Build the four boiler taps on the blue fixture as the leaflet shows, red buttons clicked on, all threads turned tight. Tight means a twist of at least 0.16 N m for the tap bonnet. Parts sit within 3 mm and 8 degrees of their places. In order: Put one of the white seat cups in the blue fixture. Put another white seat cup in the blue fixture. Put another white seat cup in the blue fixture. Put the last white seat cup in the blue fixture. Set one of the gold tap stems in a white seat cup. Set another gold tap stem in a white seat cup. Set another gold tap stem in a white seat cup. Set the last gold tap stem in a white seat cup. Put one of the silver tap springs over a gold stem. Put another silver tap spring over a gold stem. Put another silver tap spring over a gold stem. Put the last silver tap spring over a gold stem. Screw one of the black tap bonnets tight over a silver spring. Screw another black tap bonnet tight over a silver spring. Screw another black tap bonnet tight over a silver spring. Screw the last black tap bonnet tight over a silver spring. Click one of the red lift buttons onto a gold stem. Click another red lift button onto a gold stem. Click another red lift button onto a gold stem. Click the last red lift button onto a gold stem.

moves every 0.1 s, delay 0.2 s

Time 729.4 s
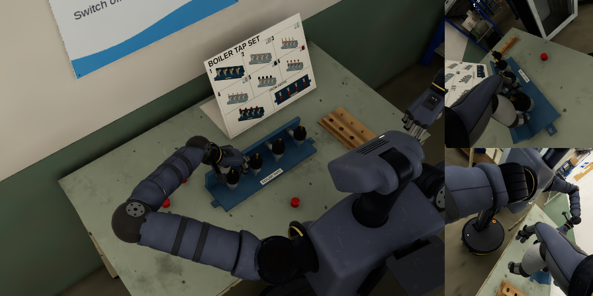C554 R640762448500600500430500429053t515513624i524581625m506581625r490540566l478539560e708759435 L510808444499600500420499440051t515487624i524420626m506420625r490460566l479461560e452735366

L500500499500472500500
L501500499500472500500e501495497
L501500500500472500500e495513496
L500500500500471500500e493523499
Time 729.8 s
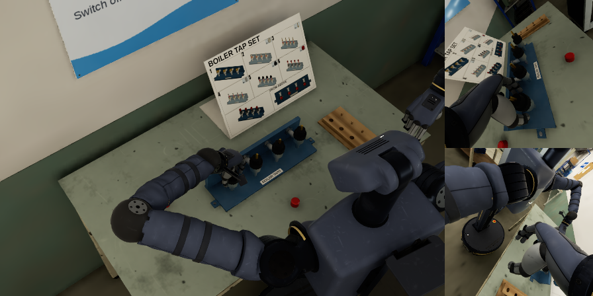C554 R640762448500600500430500429053t515513624i524581625m506581625r490540566l478539560e708759435 L510808443499600500446499416051t515487624i524420626m506420625r490460566l479461560e454728365

L499500501500468500500e494527505
L499500501501460500500e497527516
L500500501501452500500
L501499501501448500500
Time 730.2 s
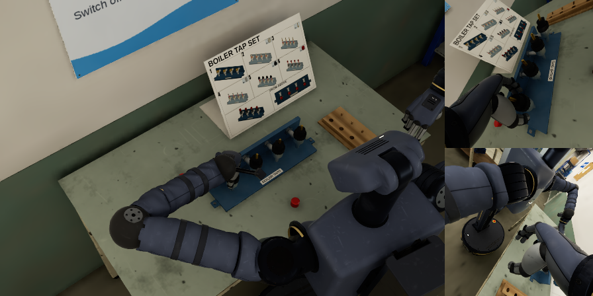C554 R639762448500600500430500429053t515513624i524581625m506581625r490540566l478539560e708759435 L510809443500600499489499401051t515487624i524420626m506420625r490460566l479461560e452736365

L501499501500448501500e519496557
L501500500499448501500e524490558
L500500500499447501500e528490555
L500500500499447501500e530492549
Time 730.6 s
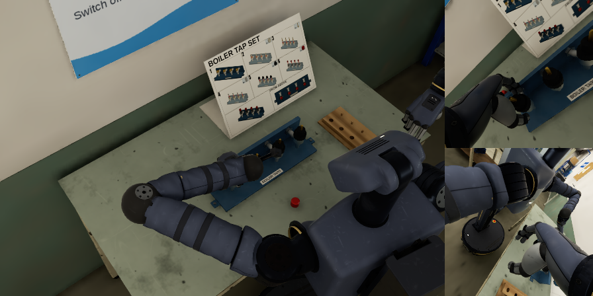C554 R640762448500600500430500429053t515513624i524581625m506581625r490540566l478539560e708759435 L511808443501600500559500420051t515487624i524420626m506420625r490460566l479461560e455740381

L501501500499450501500e533480541
L500500500499459501500e529477529
L500499500499470501500e519483517
L500499499499484500500
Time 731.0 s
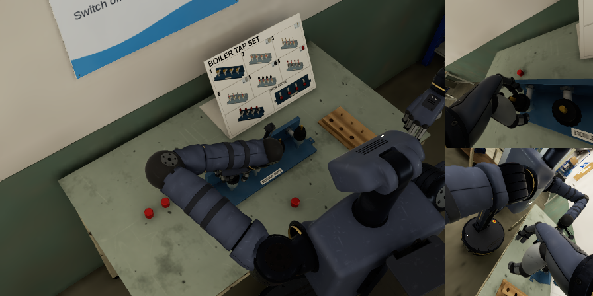C554 R640762448500600500430500429053t515513624i524581625m506581625r490540566l478539560e708759435 L511808444500600501598500480051t515487624i524420626m506420625r490460566l479461560e468735401

hold
hold
hold
L500500500500498500500t500495500i500505500m500505500e503495501
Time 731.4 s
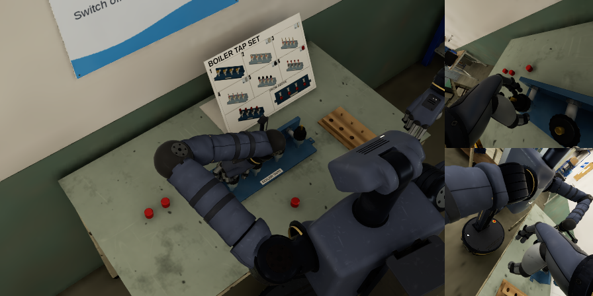C554 R640762448500600500430500429053t515513624i524581625m506581625r490540566l478539560e708759435 L511808443500600500600500501051t515487624i524420626m506420625r490460566l479461560e473731406

L500500500500495500500e505492502
L500500500500494500500t500495500i500505500m500505500e506492503
L500501500500495500500t500496500i500506500m500505500
L500500500500499500500t500496500i500506500m500505500e502495500
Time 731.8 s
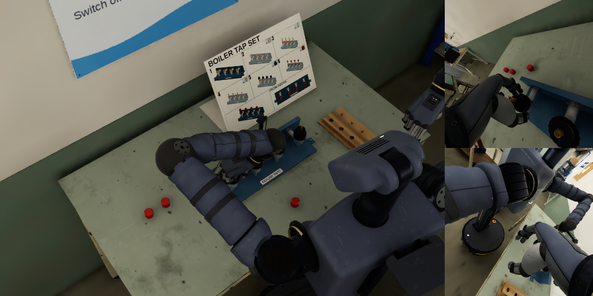C554 R640762448500600500430500429053t515513624i524581625m506581625r490540566l478539560e708759435 L511808443500600500600500506042t515482624i524425626m506425625r490460566l479461560e475729407

L500500499500504500500t500496500i500506500m500505500e501495498
L500500499500510500500t500496499i499503499m500502499
L500500500500517500500t501486497i499508498m500506498r500500498l500500498
L500500500500527500500t501476494i498512497m500510496r500500497
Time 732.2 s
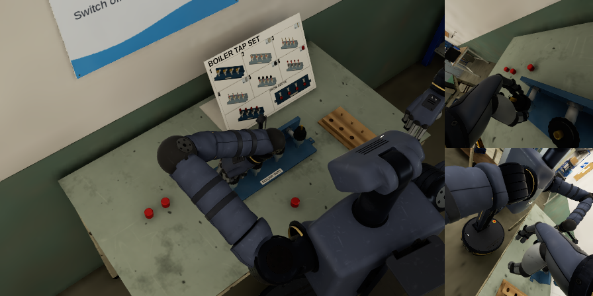C554 R640762448500600500430500429053t515513624i524581625m506581625r490540566l478539560e708759435 L510808443500600500600500504038t515481625i524428626m506428626r490460566l479461560e475727407

L500500500500537500500t501474493i499513497m500512496l501500497
L500500500500545499500t501474493i498514497m500513496r500500497
L500500499500550499500r500500497l501499497
L499500499500553500500
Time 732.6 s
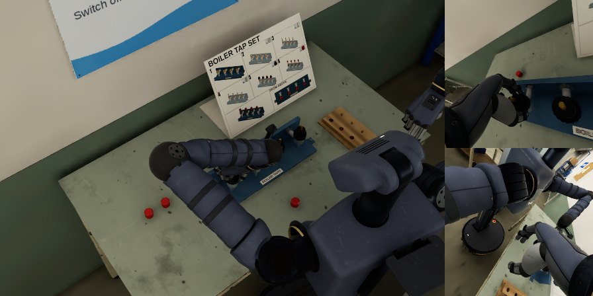C554 R640762448500600500430500429053t515513624i524581625m506581625r490540566l478539560e708759435 L511808444500600500592500460035t515479624i524429625m506428625r490460563l479461557e471726401

L500500499500554500500r500500497l500500498e471506446
L500500499500553500500r500499497l500500498
L499500499500551500500e483507451
L499500499500545499500r500499497l500499498
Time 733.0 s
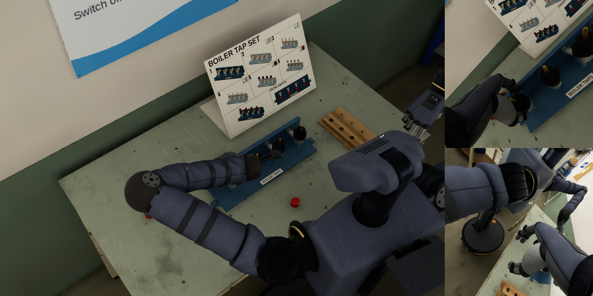C554 R640762448500600500430500429053t515513624i524581625m506581625r490540566l478539560e708759435 L511808443499600499529499404035t516479624i524430626m506429625r490460559l479460554e457729377

L499500500500538499500e496496475
L499501500500534499500
L499500500500531499500t500474493r500499499l500499499
L499500500500528499500e500500497
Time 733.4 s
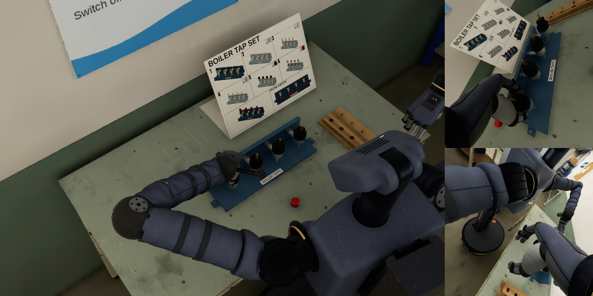C554 R640762448500600500430500429053t515513624i524581625m506581625r490540566l478539560e708759435 L511808443499600500475499403035t516479624i524429626m506429625r490459557l479459552e454729366

L499500501500527500500e494517497
L499500501500527500500r499499499e491530498
L499500501499531500500e491536503
L499500501499536499500e493540509
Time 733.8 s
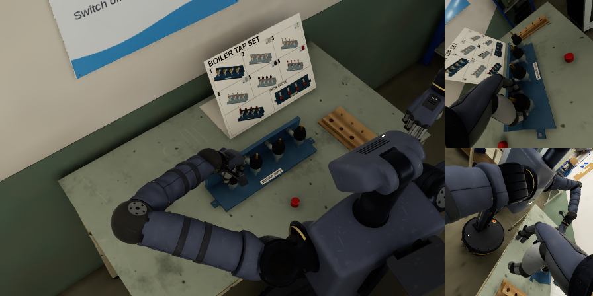C554 R640762448500600500430500429053t515513624i524581625m506581625r490540566l478539560e708759435 L511808443499600500438500422035t516479624i524430626m506429625r490458556l478458551e453730364

L499500501499540499500
L499500501500545499500
L499500501500551500500
L500500501499554500500e513507545
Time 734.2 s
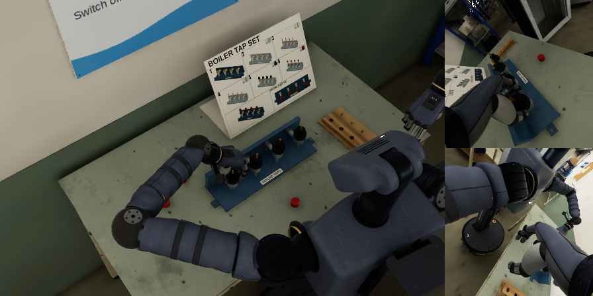C554 R640762448500600500430500429053t515513624i524581625m506581625r490540566l478539560e708759435 L511808443499600500406499465035t516479624i524429626m506429625r490458556l478458551e451744368

L500500502499554500500
L500500502499554500500e520501546
L500500501499555500500
L501500501499555501500e526493543
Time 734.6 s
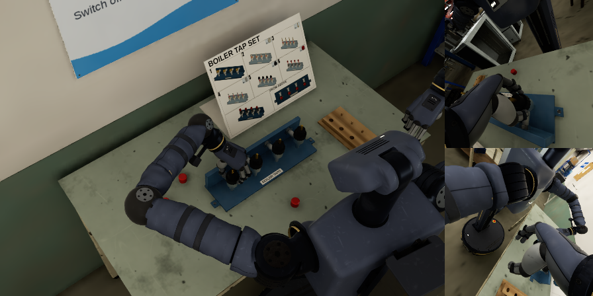C554 R640762448500600500430500429053t515513624i524581625m506581625r490540566l478539560e708759435 L510809443500600501413500549035t516479624i524429626m506429625r490458556l478458551e458748389

L501500501499553501500
L501500501499549501500e522493529
L501500501499543501500t496475493i499515496r500499500
L500500500499537501500e517485517
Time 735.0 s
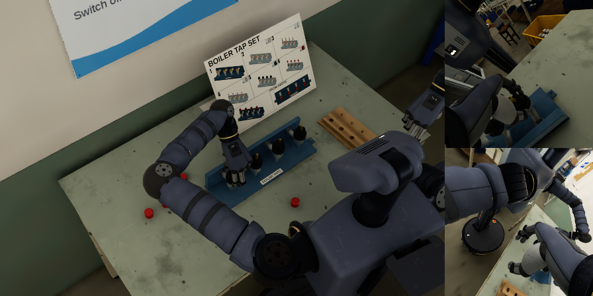C554 R640762448500600500430500429053t515513624i524581625m506581625r490540566l478539560e708759435 L511809443501600501463500593035t519479624i523429626m506429625r490458556l478458551e465746401

L499500500500531500500t493475493
L498500501500525501500t489475493m501510497e510488508
L499500501499520501500t487476493
L499500501499512501500t484476492
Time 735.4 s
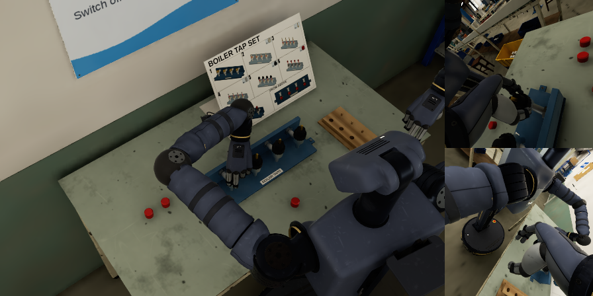C554 R640762448500600500430500429053t515513624i524581625m506581625r490540566l478539560e708759435 L511809443501600501512499599033t525478624i524428626m505431625r490457556l478458551e471742408

hold
L501500501500502500500t483477492m501512495
hold
L501500500500501500500t492483496i499511498m501509497
L501501500500494500500t495494499i500504499m501503499
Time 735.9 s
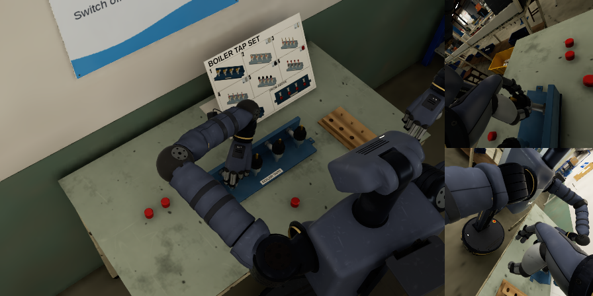C554 R640762448500600500430500429053t515513624i524581625m506581625r490540566l478539560e708759435 L510808443500600500524500597032t524476624i524429626m505429625r490457556l478458551e473740409

L501501500500487500500t500501500i500499500m500499501
L501500500500485500500t500502500i500498500m500498501
L501500500500487500500t501503500i499497500m500497500
L500500500500492500500t501503500i499496500m500496500
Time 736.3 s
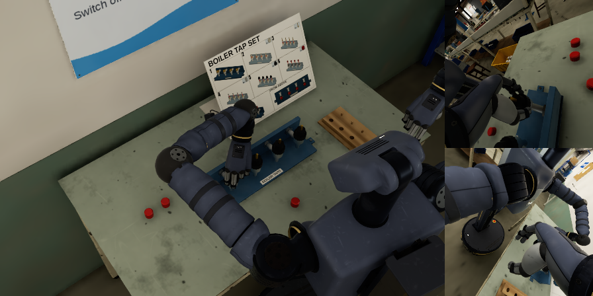C554 R640762448500600500430500429053t515513624i524581625m506581625r490540566l478539560e708759435 L510808443500600500515500599034t524478624i525428626m505428625r490457556l478458551e472741408

L500500500t496509500i499491499m501491499r500502503l501502502
Lt493507500m501493499r500503504l500501503
L500498500t493505500i500496500m501496500r500502507l501502506
L500489500t495501500
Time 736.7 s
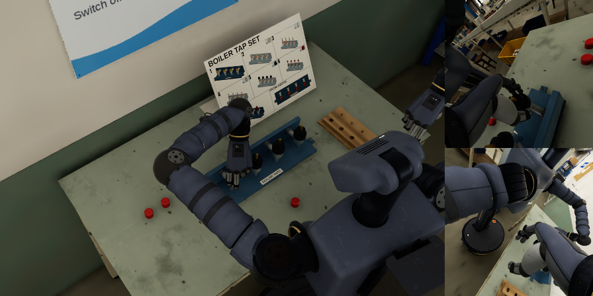C554 R640762448500600500430500429053t515513624i524581625m506581625r490540566l478539560e708759435 L511809443500600500502500600044t524482624i524423626m505423626r490457556l478459552e471742408

L500480500t497500500r500501503l500500503e501487498
L501477501500499500500t498500500r500500502l500500502e502484498
L504478503500497500500r500500502l500500502e503489500
L512484509500490500500r500500502e507495506
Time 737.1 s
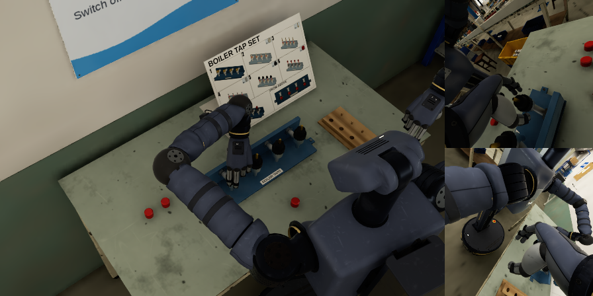C554 R640762448500600500430500429053t515513624i524581625m506581625r490540566l478539560e708759435 L511804444500600500502500600053t516487624i524419626m506419626r490460563l479461557e471739407

L520491516500483500500r500500502e511498511
L528496522500477500500e515502516
L532500525500474500500e516504516
L530503523500476499500e514503513
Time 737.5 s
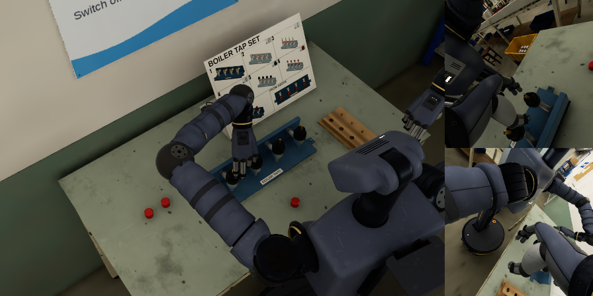C554 R640762448500600500430500429053t515513624i524581625m506581625r490540566l478539560e708759435 L515797447500600500488500599053t516487624i524419626m506419626r490460565l478461559e474736409

L524507518500480499500
L514514510500488500500
L505521504501495500500
L501523501
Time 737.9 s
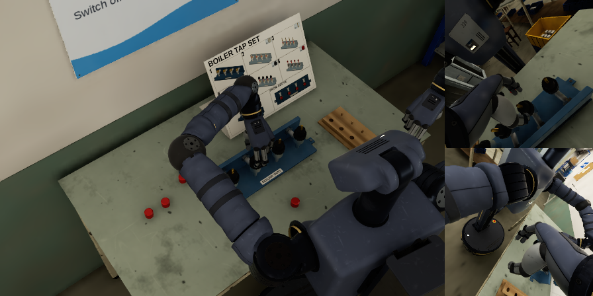C554 R640762448500600500430500429053t515513624i524581625m506581625r490540566l478539560e708759435 L528798457500600499455501589053t515487624i524419626m506419626r490460566l478461559e481738415

L500522500
L500513500
hold
L500500500
